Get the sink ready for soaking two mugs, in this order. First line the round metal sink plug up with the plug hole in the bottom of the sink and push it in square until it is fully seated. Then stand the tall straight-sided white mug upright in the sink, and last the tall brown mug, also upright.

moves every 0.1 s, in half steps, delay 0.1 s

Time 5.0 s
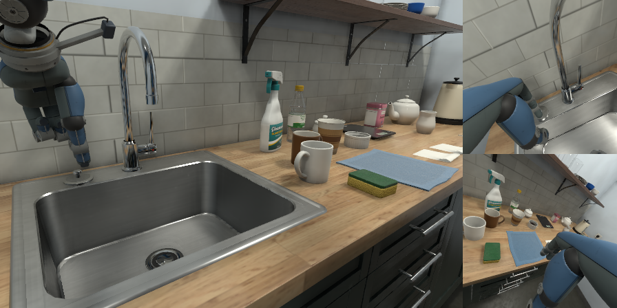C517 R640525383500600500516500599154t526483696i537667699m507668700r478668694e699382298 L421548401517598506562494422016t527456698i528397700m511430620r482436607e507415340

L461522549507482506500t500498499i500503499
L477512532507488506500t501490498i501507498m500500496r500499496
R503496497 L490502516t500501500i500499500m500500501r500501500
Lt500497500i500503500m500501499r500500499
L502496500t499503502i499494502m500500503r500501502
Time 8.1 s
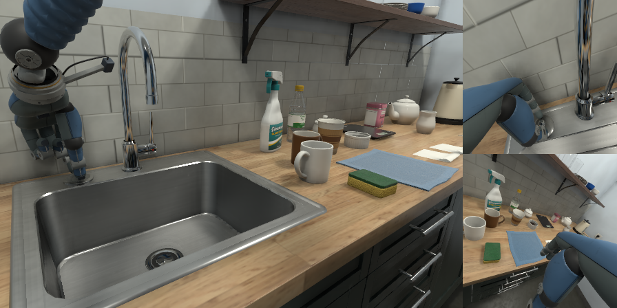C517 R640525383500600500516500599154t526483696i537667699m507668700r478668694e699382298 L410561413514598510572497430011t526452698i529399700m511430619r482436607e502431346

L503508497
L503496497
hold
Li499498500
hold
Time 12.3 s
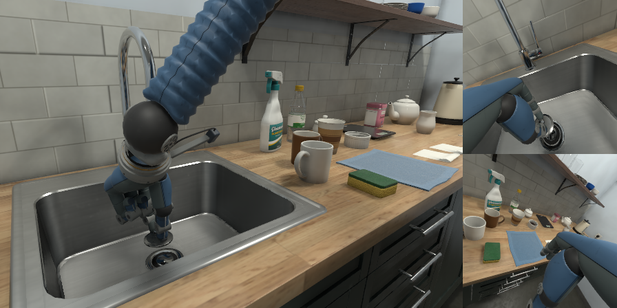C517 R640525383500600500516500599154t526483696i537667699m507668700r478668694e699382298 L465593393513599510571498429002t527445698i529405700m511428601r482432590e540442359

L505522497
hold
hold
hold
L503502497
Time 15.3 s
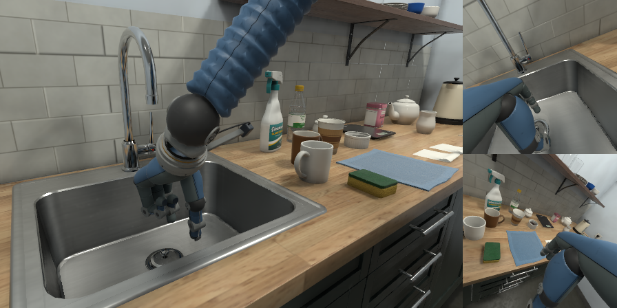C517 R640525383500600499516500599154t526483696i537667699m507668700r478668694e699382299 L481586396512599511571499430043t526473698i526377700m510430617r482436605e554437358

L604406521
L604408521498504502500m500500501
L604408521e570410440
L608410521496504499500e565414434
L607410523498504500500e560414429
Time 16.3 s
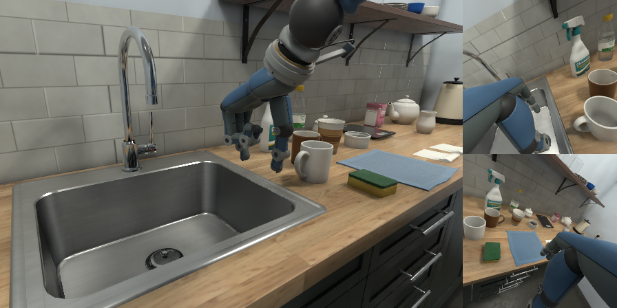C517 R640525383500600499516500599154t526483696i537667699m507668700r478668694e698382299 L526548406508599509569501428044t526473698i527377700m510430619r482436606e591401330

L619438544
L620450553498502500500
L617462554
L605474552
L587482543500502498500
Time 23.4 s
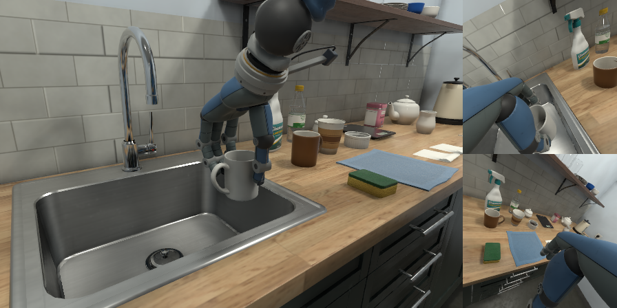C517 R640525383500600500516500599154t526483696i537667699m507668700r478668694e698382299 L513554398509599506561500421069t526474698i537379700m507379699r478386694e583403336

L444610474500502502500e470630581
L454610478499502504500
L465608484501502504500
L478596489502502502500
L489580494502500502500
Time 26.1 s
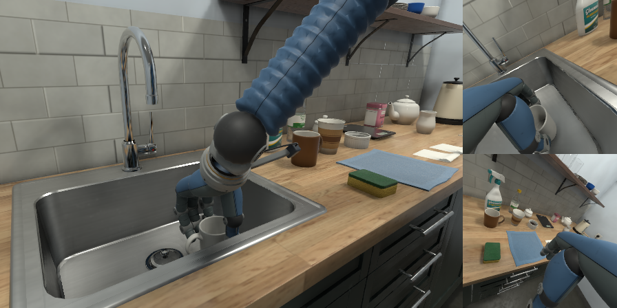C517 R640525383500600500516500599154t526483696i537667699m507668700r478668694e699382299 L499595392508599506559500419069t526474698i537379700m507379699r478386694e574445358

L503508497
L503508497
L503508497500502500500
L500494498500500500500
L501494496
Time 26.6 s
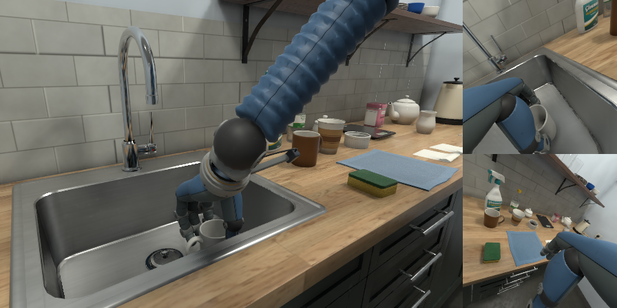C517 R640525383500600500516500599154t526483696i537667699m507668700r478668694e699382298 L499597392508599506558500419069t526473698i537378700m507379699r478386694e574447358

hold
hold
hold
hold
Lt502476497i500516498
L500498498500502500500t501489499i500508499m500504499
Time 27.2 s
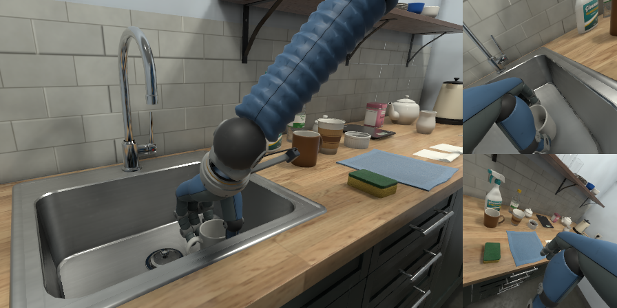C517 R640525383500600500516500599154t526483696i537667699m507668700r478668694e698382299 L499597392508599506558500419069t527474698i537379700m507379699r478386694e574447358

Lt500501500i500499500m500499500
Lt500501500i500498500m500498500r500498500
L503494497t500503500i500497500m500497500r500496500
L503486497t500503500i500497500m500496500r500495500
L503474497t500508500i500492500m500492500r500487500
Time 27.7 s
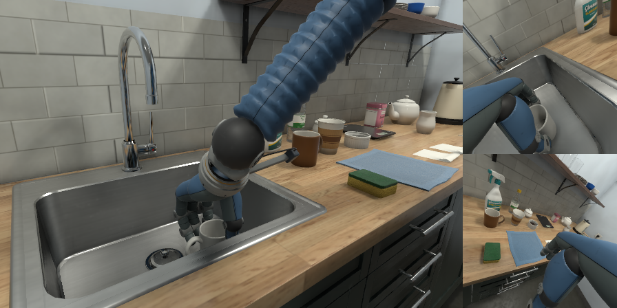C517 R640525383500600500516500599154t526483696i537667699m507668700r478668694e699382299 L499597392509599506558500418075t527476698i537375700m506376699r478384694e573446358

L502454498t500513500i500486500m500486500r500482500
L504436501t500510500i500488500r500482500
L510414508500502502500i500494500r500488500e511420476
L520402519498506502500e513408468
L537394535498510502500m501500500e519400459
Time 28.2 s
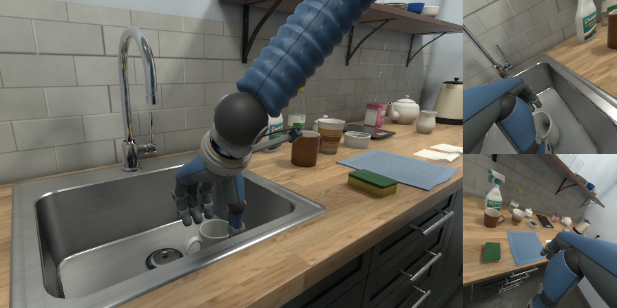C517 R640525383500600500516500599154t526483696i537667699m507668700r478668694e699382299 L500585393508599506557501418101t527488698i537362700m506362699r478362694e574437356

L551394550498514502500e516398454
L560400562497518503500e513402452
L567406568497520503500e507410450
L570410573497522503500e498418453
L572412573500522502500e489424455
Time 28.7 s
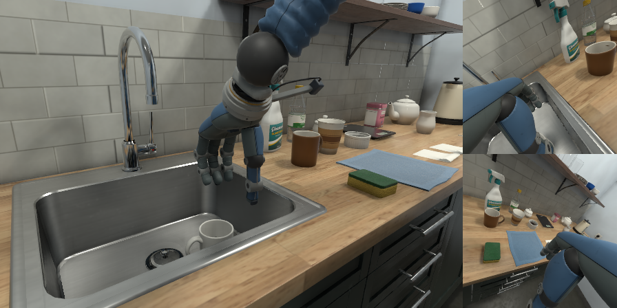C517 R640525383500600500516500599154t526483696i537667699m507668700r478668694e698382299 L512564405506600503548500412101t527489698i537362700m507362699r478361694e580415345

L574414573500522502500e478428458
L576418574500522502500
L578422576500522502500
L581428577502524502500
L583434577502526502500
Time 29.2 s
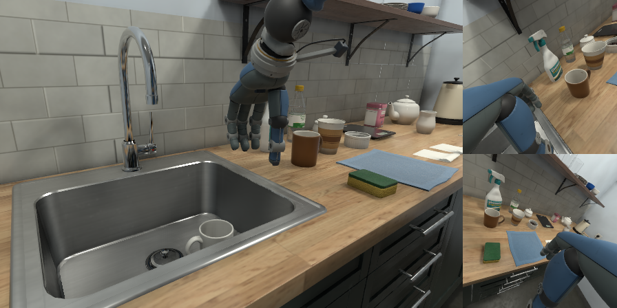C517 R640525383500600500516500599154t526483696i537667699m507668700r478668694e698382299 L528547421503600500533499406101t527489698i537362700m507362699r478361694e576398334

L587440578502526502500
L589448581502526500500
L591456581502526500500
L592468577504528499500e347534528
L592480575504528499500e385556540
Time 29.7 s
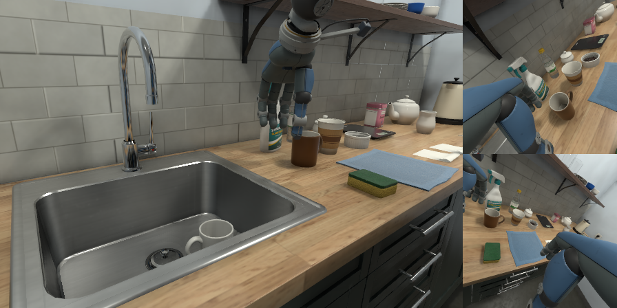C517 R640525383500600500516500599154t526483696i537667699m507668700r478668694e698382299 L547537439499600498514498401101t527489698i537362700m507362699r478361694e549389331

L586492564503526497500e426564547
L574500553503522497500e449564546
L554504534503516497500
L535506520505510497500
L517504506503506497500
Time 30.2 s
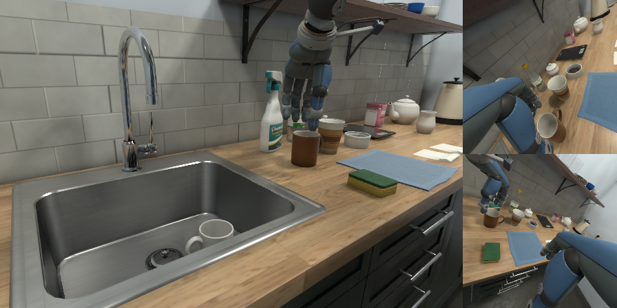C517 R640525383500600500516500599154t526483696i537667699m507668700r478668694e698382298 L562535452498600498498498400101t527489698i537362700m507362699r478361694e532399337

L508502500
hold
hold
hold
hold
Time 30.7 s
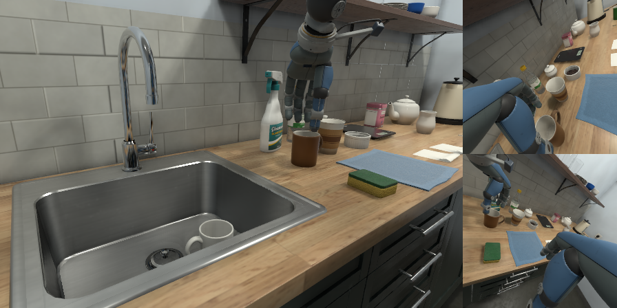C517 R640525383500600500516500599154t526483696i537667699m507668700r478668694e698382298 L563536453500600499496499400101t527489698i537362700m507362699r478361694e531400338

hold
L503498495
L504498493
hold
hold
hold
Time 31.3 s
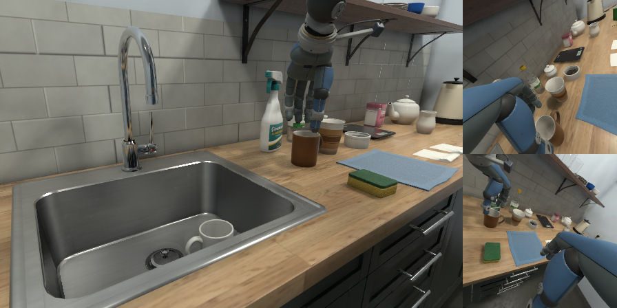C517 R640525383500600500516500599154t526483696i537667699m507668700r478668694e698382298 L564536453500600499496499400101t527489698i537362700m507362699r478361694e532400338

L503506497
L503518497502500500500
L502540498
L502558498502498498500
L503570497
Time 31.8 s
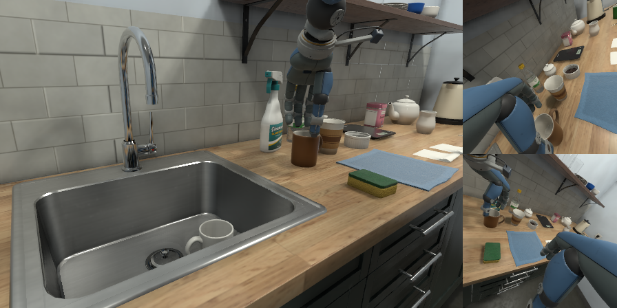C517 R640525383500600500516500599154t526483696i537667699m507668700r478668694e698382298 L564541453500600500496500400101t527489698i537362700m507362699r478361694e535401339

L501570496
L503556497
L501538496502500502500
hold
L501504494
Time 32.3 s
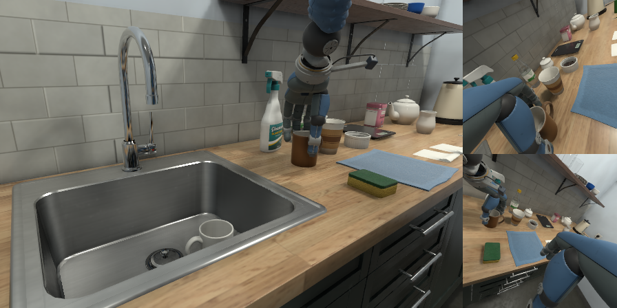C517 R640525383500600500516500599154t526483696i537667699m507668700r478668694e698382298 L564554453501600500497500400101t527489698i537362700m507362699r478361694e549407345

L503498495
hold
hold
hold
Lt500496500i500503500m500504500r500504500
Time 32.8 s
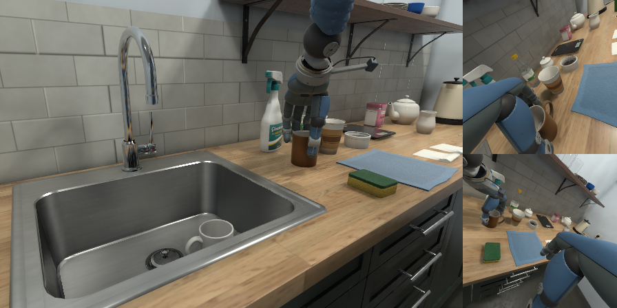C517 R640525383500600500516500599154t526483696i537667699m507668700r478668694e698382298 L564554453500600500497500400101t527489698i537362700m507362699r478361694e552407345

Lt500488500i500511500m500512500r500512500
Lm500512500
Lt500489500i500511500m500512500r500512500
Lt500491500i500512500m500512500r500512500
L503498495t500491500i500512500m500510500r500511500
Lt500504500i500506500m500499500r500506500
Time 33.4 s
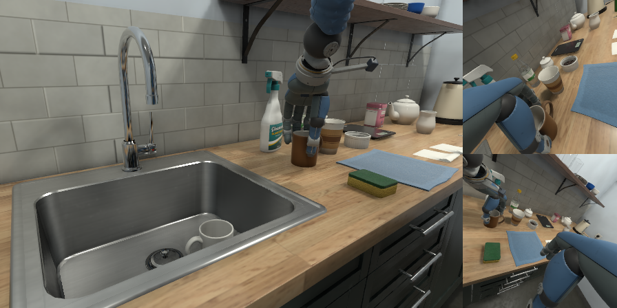C517 R640525383500600500516500599154t526483696i537667699m507668700r478668694e698382298 L564554453500600500497500400073t527476698i537377700m507378700r478377694e553407345

Lt500496499i500502499m500501499r500503500
Lt500486498i500506498m500503498
Lt501475497i500511498m500507499
L503496495t501475497i499512498m500507499
L503488495t502474496i499515498m500509499r500502500
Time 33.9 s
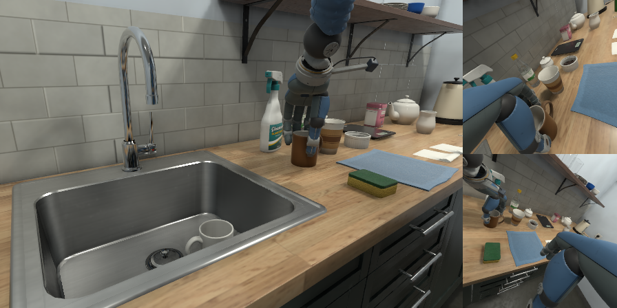C517 R640525383500600500516500599154t526483696i537667699m507668700r478668694e698382298 L564554453500600500497500400069t527474698i537380700m507379699r478384694e553407345

L503480495m500511498r500503500
L499462494e433498498
L492450488500496500500i500516497e426490490
L476446478500492500500e442480485
L458454468500486500500e473476482
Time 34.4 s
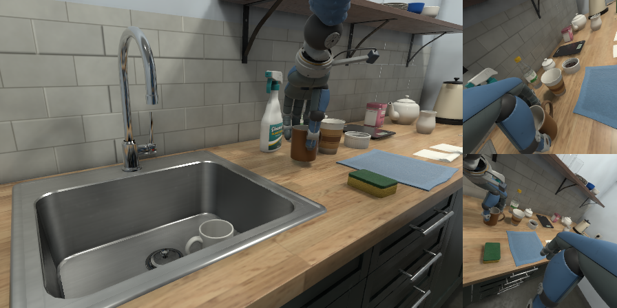C517 R640525383500600500516500599154t526483696i537667699m507668700r478668694e698382298 L563550453500600500498500400068t527473698i537380700m507379700r478387694e548404343

L432466455500478500500e511474480
L414476444500470500500e535476481
L398484435500464500500
L388486433498462502500
L384492430497460503500
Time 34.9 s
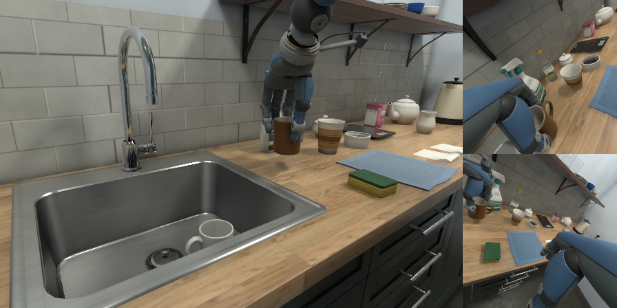C517 R640525383500600500516500599154t526483696i537667699m507668700r478668694e698382298 L545542443502600502518501402068t527474698i537380700m507379700r478387694e558395336

L382500429497458503500
L381508427497458503500
L382512429497456503500
L385520434497456503500
L390530439497454503500
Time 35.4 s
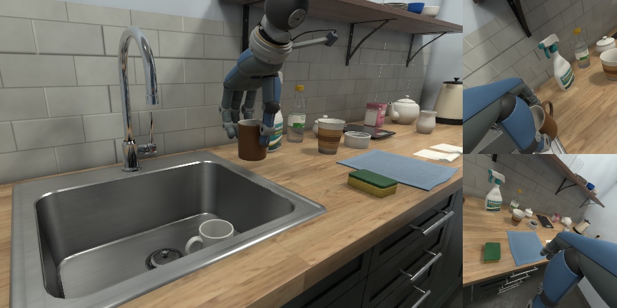C517 R640525383500600500516500599154t526483696i537667699m507668700r478668694e698382299 L522542430501600502544501410068t527474698i537380700m507379700r478387694e568395334

L400546450498454502500
L413562457498454502500
L425582467497454503500
L438598476499454504500
L452614485499454504500
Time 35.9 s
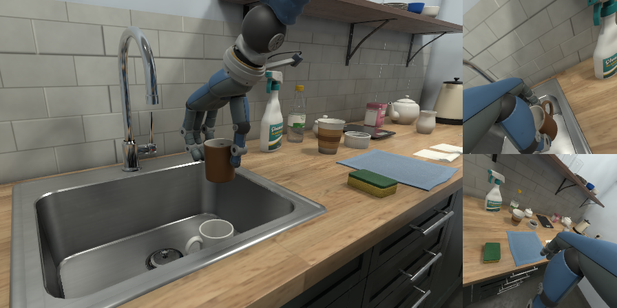C517 R640525383500600500516500599154t526483696i537667699m507668700r478668694e698382299 L499555420501600500574499433068t527474698i537380700m507379700r478387694e568404341

L463622492499458504500
L474622496501464504500
L482618498502472502500
L490600498502482502500
L496582499
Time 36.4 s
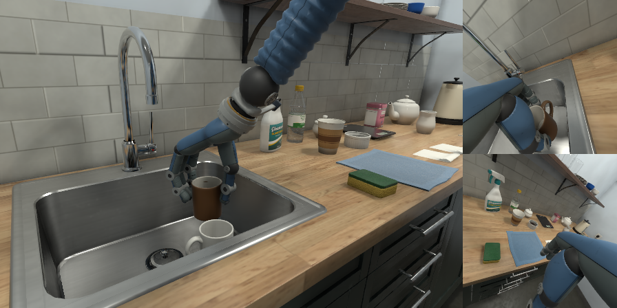C517 R640525383500600500516500599154t526483696i537667699m507668700r478668694e698382298 L491582419501600500590499457068t527474698i537380700m507379700r478387694e570427353

L500556498
L503534497
L503514497
hold
L502498498
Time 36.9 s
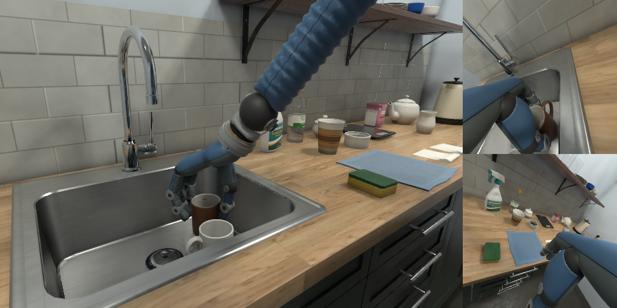C517 R640525383500600500516500599154t526483696i537667699m507668700r478668694e699381298 L491593419500600500591500459068t527474698i537380700m507379700r478387694e572440357

hold
hold
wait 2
L498492498
hold
hold
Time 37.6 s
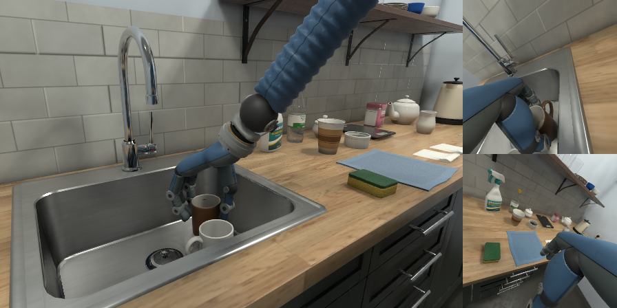C517 R640525383500600500516500599154t526483696i537667699m507668700r478668694e699382298 L491593419500600500591500458068t527474698i537380700m507379700r478387694e573441357

hold
L502494498
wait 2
L503498497
L503502497
L503506497
L502508498
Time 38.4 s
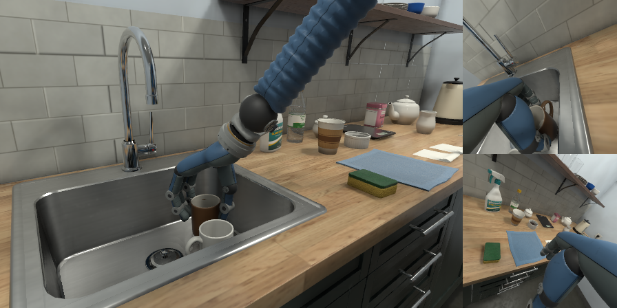C517 R640525383500600500516500599154t526483696i537667699m507668700r478668694e699382298 L491593419500600500591500459068t527474698i537380700m507379700r478387694e572442357

L500508498
L501508496
L501508496
L503508497
L503508497
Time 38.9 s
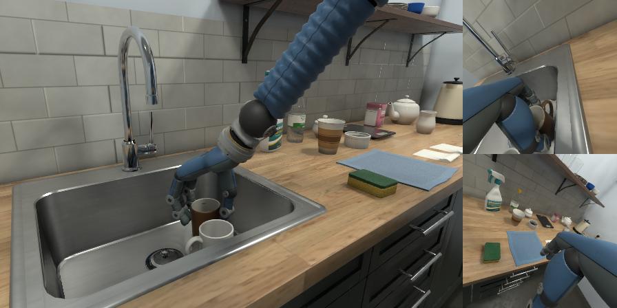C517 R640525383500600500516500599154t526483696i537667699m507668700r478668694e699382298 L491596420500600500591500459068t527474698i537380700m507379700r478387694e572444358

L501494496
hold
hold
L500494498
hold
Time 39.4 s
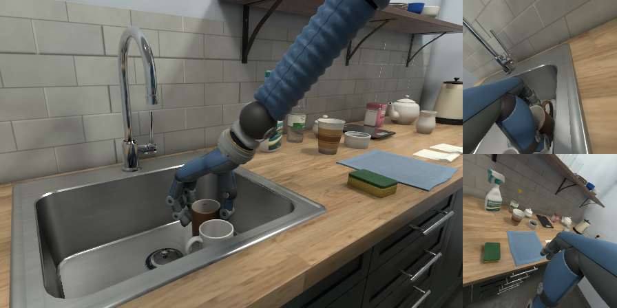C517 R640525383500600500516500599154t526483696i537667699m507668700r478668694e698382298 L491597420500600500591500458068t527474698i537381700m507379700r478387694e573445358

hold
L503494497t500477497i499513498m501509498
L503498497t500490499i500506499m500504499
L503496497t500501500i500499500m500499500
L503492497t500502500i500498500m500498500r500498500
L503484497t500503500i500497500m500497500r500496500
L501474496t500503500i500496500m500496500r500495500
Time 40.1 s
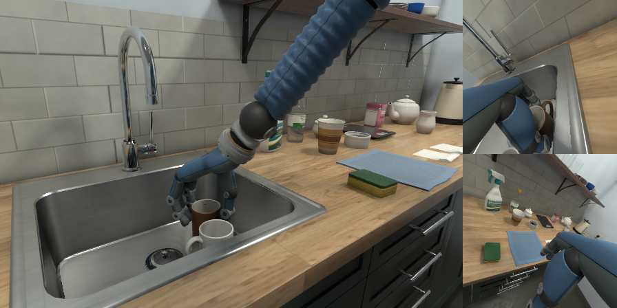C517 R640525383500600500516500599154t526483696i537667699m507668700r478668694e698382298 L491597419500600500591500458073t527476698i537378700m507377700r478386694e573445358

L500452498t500508500i500490500m500491500r500485500
L503432497t500512500i500485500m500486500r500478500
L506406493t500509500r500483500
L511388486r500490499
L520378474
